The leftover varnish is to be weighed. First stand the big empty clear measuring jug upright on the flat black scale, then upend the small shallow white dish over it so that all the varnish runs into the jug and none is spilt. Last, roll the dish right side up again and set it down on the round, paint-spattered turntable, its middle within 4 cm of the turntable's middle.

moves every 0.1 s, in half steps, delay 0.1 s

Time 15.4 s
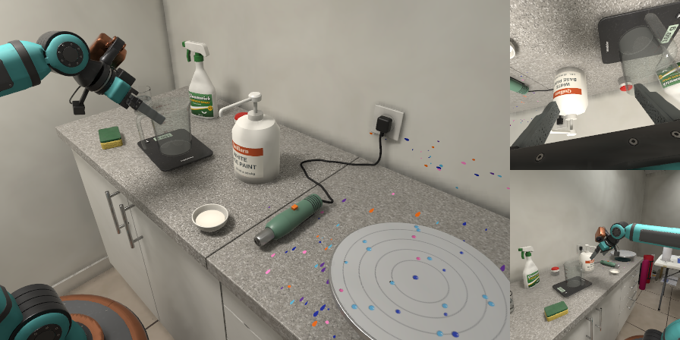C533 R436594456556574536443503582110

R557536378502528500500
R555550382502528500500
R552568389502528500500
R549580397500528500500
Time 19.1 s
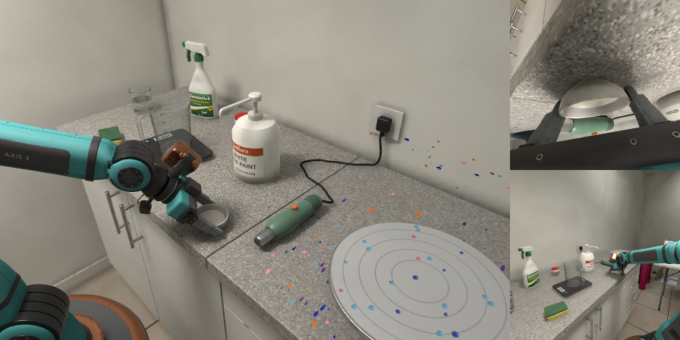C533 R474642416566574512482500598083

R498500498500500500490
R498500500500500500490
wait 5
R500482500500494500500
R500462502500488500500
R497432506500476500500
R493410511500468500500
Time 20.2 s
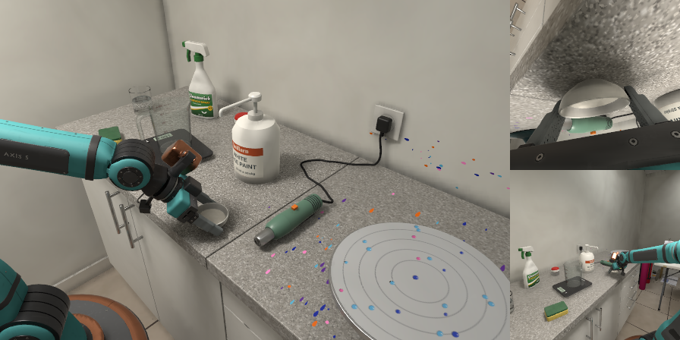C533 R474639416566574515478500598083

R485394526502460500500
R479388544502456500500
R469392569502452498500
R461402586500452498500
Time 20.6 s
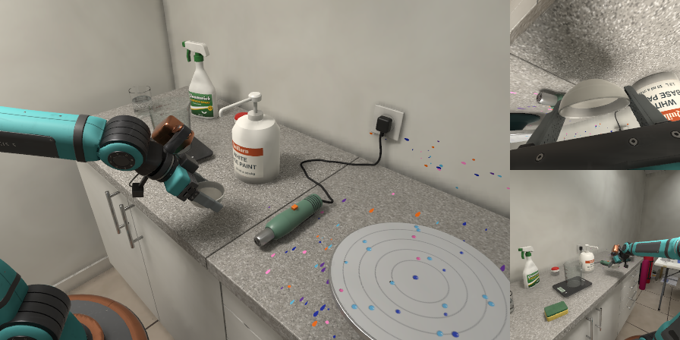C533 R472622421561574529457500590083

R456412599500452500500
R451420607500452500500
R448430615502452500500
R443438618502450500500
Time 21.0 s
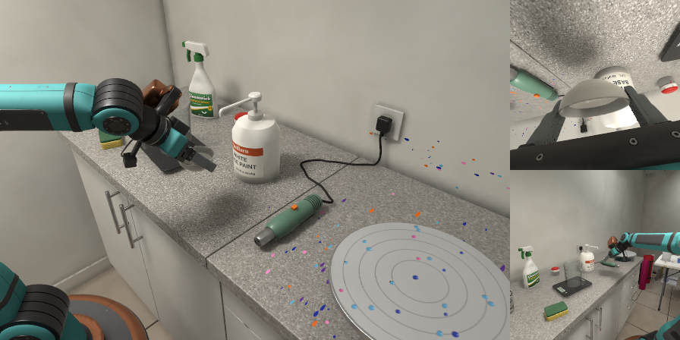C533 R463606440549574546431501573083

R443448622502450500500
R441456624502450500500
R440466626502452502500
R438472625502452502500
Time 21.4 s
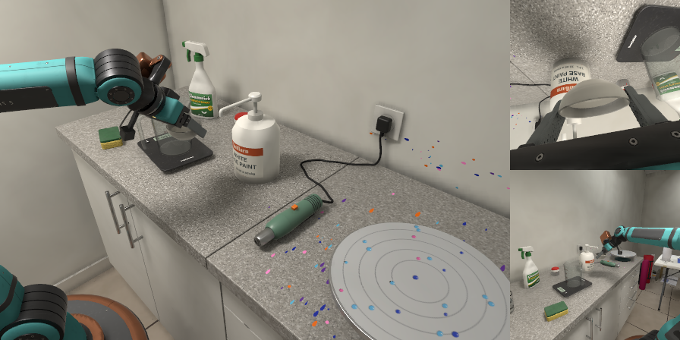C533 R455599458537574557416501554083

R438480627502452502500
R439486623502452500500
R444492614502458500500
R452496599502464500500
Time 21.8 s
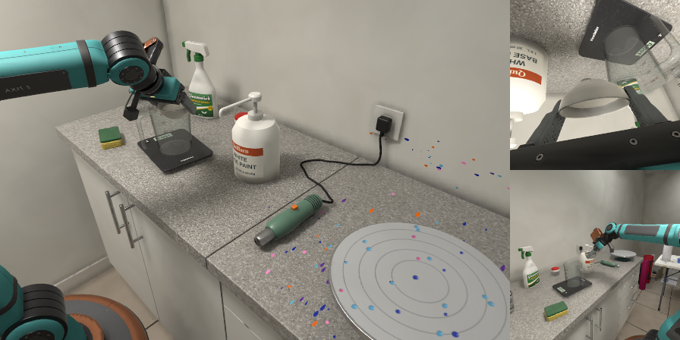C533 R445596479520574565404501529083

R461498574500472502500
R472500551500480502500
R483498526
R493500511
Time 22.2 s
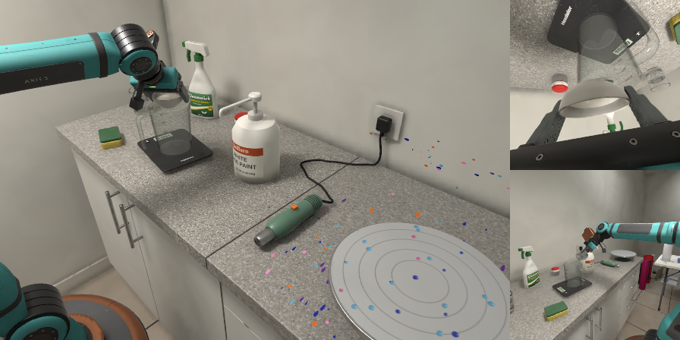C533 R438596491509574567401500513083

R498500504502498500500
hold
hold
hold
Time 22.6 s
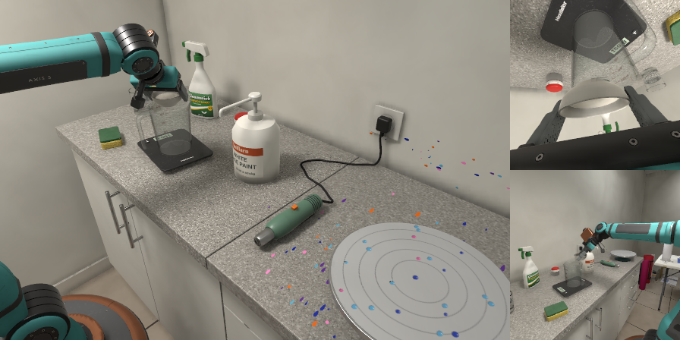C533 R438596492508573567401500512083

R500496496488498497500
R502496496479494493500
R502494496467488490500
R504496497461486489500
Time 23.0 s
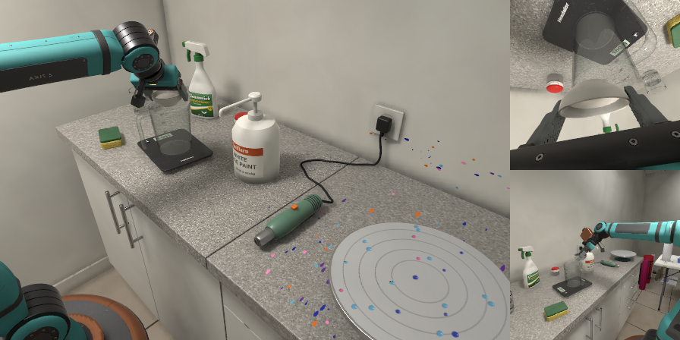C533 R438596492508578562401503510083

R504494497455484487500
R504494497456484485500
R504492497456484483500
R502494498456484483500
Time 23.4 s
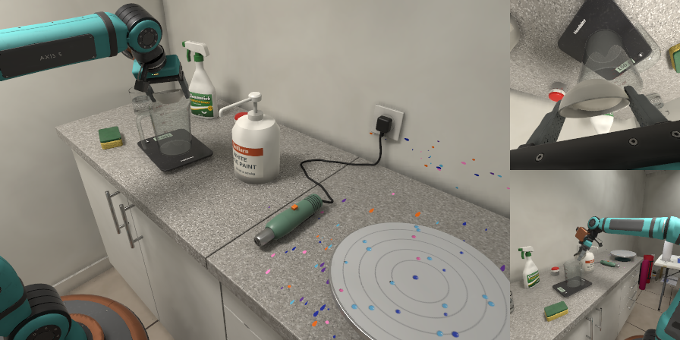C533 R439595491511591539401514497083

R504494498456486481500
R504494500458486481500
R504494502458484479500
R502492502458484479500
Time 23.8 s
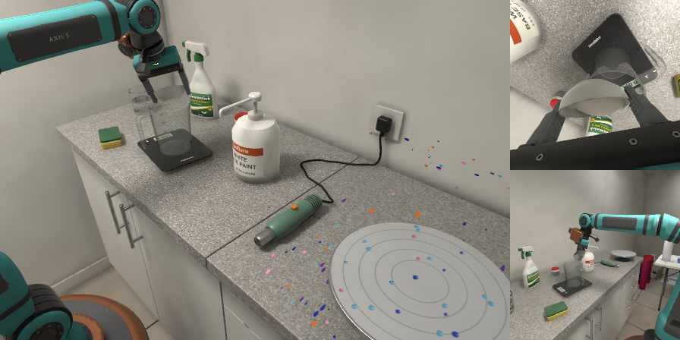C533 R440595492520596517404523484083

R502494504458484477500
R502494504458486477500
R500494504461484475500
R499496506461484475500
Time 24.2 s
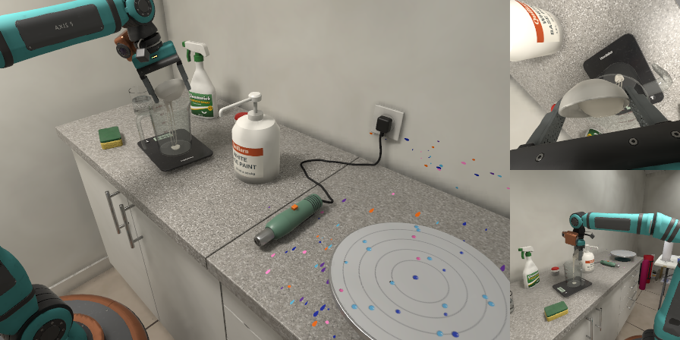C533 R441594492531595499409529471083

R497492508461484475500
R497490508461486473500
R497488510463486471500
R495488509463484471500
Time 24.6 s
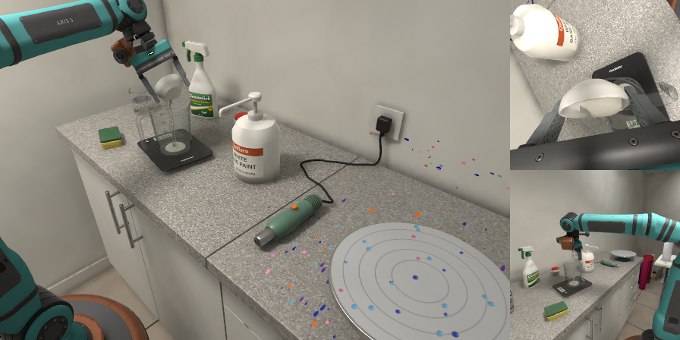C533 R441593494546587482417534456083

R493488511463484471500
R493490511463484469500
R493490511466484468500
R491490511466484468500
